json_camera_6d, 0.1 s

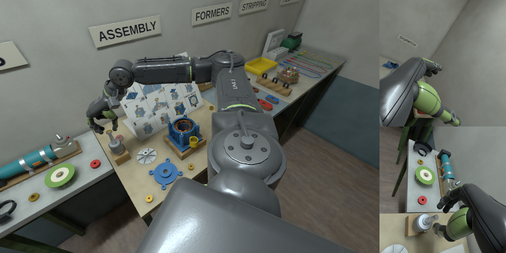R -292 8 590, -1 70 71, -99 10 -11, 29, tips 15 25 124, 24 69 126, 6 69 125, -10 40 66, -21 39 60. L -516 159 -136, -75 -35 56, 66 -29 70, 96, tips 15 12 123, 21 -106 124, 4 -106 125, -13 -107 122, -28 -104 102. Base. Head -65 45. Camera 1426, 0 -70 -71
{"right": {"position": [-0.292, 0.008, 0.590], "rotation": [0.152, 0.702, -0.696, -0.988, 0.100, -0.115], "gripper": 0.029, "thumb": [0.015, 0.025, 0.124], "index": [0.024, 0.069, 0.126], "middle": [0.006, 0.069, 0.125], "ring": [-0.010, 0.040, 0.066], "little": [-0.021, 0.039, 0.060]}, "left": {"position": [-0.516, 0.159, -0.136], "rotation": [0.078, -0.892, -0.445, 0.658, -0.290, 0.695], "gripper": 0.096, "thumb": [0.015, 0.012, 0.123], "index": [0.021, -0.106, 0.124], "middle": [0.004, -0.106, 0.125], "ring": [-0.013, -0.107, 0.122], "little": [-0.028, -0.104, 0.102]}, "base": [0.000, 0.000, 0.000], "head": [-1.131, 0.792]}

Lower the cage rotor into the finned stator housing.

{"right": {"position": [-0.292, 0.010, 0.592], "rotation": [0.152, 0.702, -0.695, -0.988, 0.100, -0.115], "gripper": 0.029, "thumb": [0.015, 0.025, 0.124], "index": [0.024, 0.069, 0.125], "middle": [0.006, 0.069, 0.125], "ring": [-0.010, 0.040, 0.066], "little": [-0.021, 0.039, 0.059]}, "left": {"position": [-0.516, 0.159, -0.136], "rotation": [0.079, -0.892, -0.446, 0.657, -0.290, 0.696], "gripper": 0.096, "thumb": [0.015, 0.012, 0.123], "index": [0.021, -0.106, 0.124], "middle": [0.004, -0.106, 0.125], "ring": [-0.013, -0.107, 0.122], "little": [-0.028, -0.104, 0.102]}, "base": [0.000, 0.000, 0.000], "head": [-1.131, 0.792]}
